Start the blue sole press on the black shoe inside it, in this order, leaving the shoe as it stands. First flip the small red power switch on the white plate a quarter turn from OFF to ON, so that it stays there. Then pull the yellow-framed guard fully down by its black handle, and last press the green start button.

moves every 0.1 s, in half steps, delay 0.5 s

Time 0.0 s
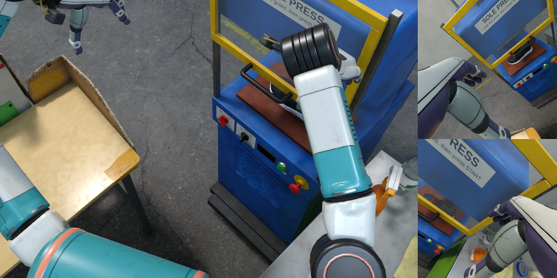C558 R549663380500600500572500569093t515490622i521603619m504605623r487605619l472601598e544652289 L442646403500600500428500431093t515510622i521397619m504395623r487394619l472399598e374657360

hold
L503508503499496496500t500496500i500503501m500504500r500504500l500502501
L509524507497490492500t500493500i500506502m500507500r500507500l500505503
L514542516495484487500t500490500i500509503m500510500r500510500l500507504
R499498498 L518558521493480481500t500489500i500510503m500511500r500511500l500506503
L523566524493476479500t500489500i500511502m500511500r500511500l501507503
L523568524492474477500t500488500i500511501m500511500r500511500l501508503
L525568523492474477500t500490500i500511501m500511500r500511500l501509503
L526570525492472477500t500493500i500510500m500512500r500511500l500509503
L524570526494472477500t500494500i500511500m500512500r500511500l500509502
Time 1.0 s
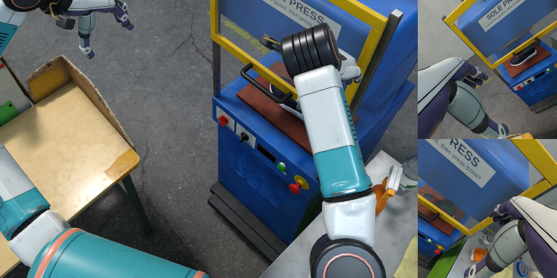C558 R549663380500600500572500569093t515490622i521603619m504605623r487605619l472601598e544652289 L445655406510599497436504423080t515500622i521405622m504405623r488405620l472405602e372665363

L523570524494474477500t500495500i500510500m500512500r500511500l500509502
L525570523492474477500t500494500i500505500m500505500r500505500l500509502
L525572523492474477500t500493500i500505500m500505500r500505500l500508501
L525572523493474479500t500493500i500504500l500504500
L525570523493474479500t500500499i500501500m500501500l500503500e507568495
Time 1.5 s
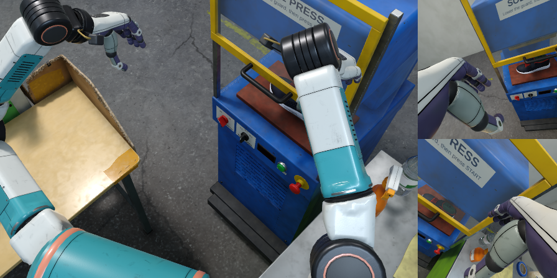C558 R549663380500600500572500569093t515490622i521603619m504605623r487605619l472601598e544652289 L452672413530595495457509410051t515487622i521420623m504421623r488420620l472416606e371681368

L525570523492474477500t500493498i500506499m500503499e506562492
L525570523492472477500t500498500i500501500m500501500
L525572523492472477500t500498500i500501500
L525570523494474477500t501491498i500504499m500502499
L525572523494474477500t500499500i500499500m500499500
